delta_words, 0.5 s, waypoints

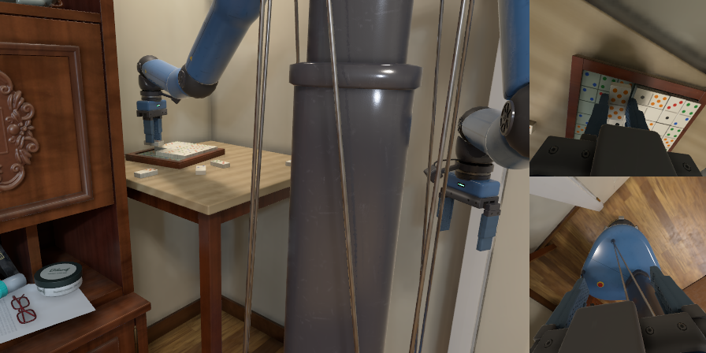R 415 324 772, 0 100 0, 36 0 -93, 94. L -359 234 1309, 0 100 0, 38 0 92, 28. Base. Camera 1078, 1 26 96, 100 -2 0

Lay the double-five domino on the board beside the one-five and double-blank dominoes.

R right 0 L right 6 down 3 away 6 cw 5 close 6 B500500500
